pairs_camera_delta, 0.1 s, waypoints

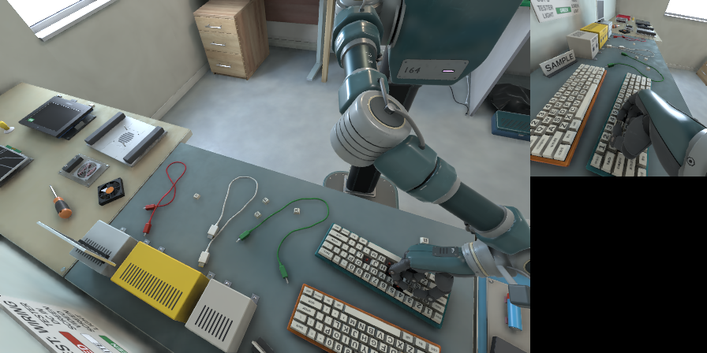R 300 242 520, -17 85 50, -81 -41 42, 3, tips 17 33 107, 18 58 108, 7 43 70, -10 40 63, -21 40 57. Base. Camera 629, -12 -58 -80

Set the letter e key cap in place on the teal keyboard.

position x=+2 y=+4 z=+8 rotation rx=-0.5 ry=+0.1 rz=+0.8 grip=-2 thumb thumb_x=+0 thumb_y=+1 thumb_z=-1 index index_x=+0 index_y=-2 index_z=-1 middle middle_x=+0 middle_y=+0 middle_z=+1 ring ring_x=+0 ring_y=+0 ring_z=+0 little little_x=+1 little_y=-1 little_z=+1 | base forward=+0 left=-1 turn_left=+0.0
